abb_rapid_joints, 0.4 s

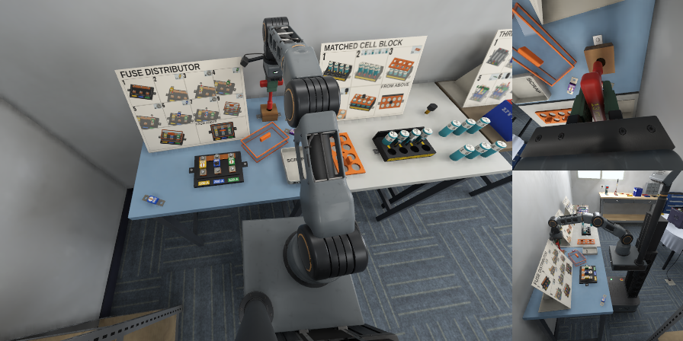R joints -5 52 47 0 82 -89, 663 58 162, -1 0 -100, 100 8 -1, 20. Torso joints 498. Base. Head -4 60. Camera 8 162 649, 50 -3 -87, -7 -100 0
MoveAbsJ [-5.5,52.2,46.5,0.2,82.0,-89.4], vmax, fine, tool0;
g_MoveTo 19.8;
Set_torso [498.5];
Set_base [0.0,0.0,0.0];
Set_head [-3.9,60.0];

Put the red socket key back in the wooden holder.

MoveAbsJ [-5.4,54.7,43.8,0.2,82.1,-88.6], vmax, fine, tool0;
g_MoveTo 1.4;
Set_base [0.1,0.0,0.0];
Set_head [-3.8,60.0];
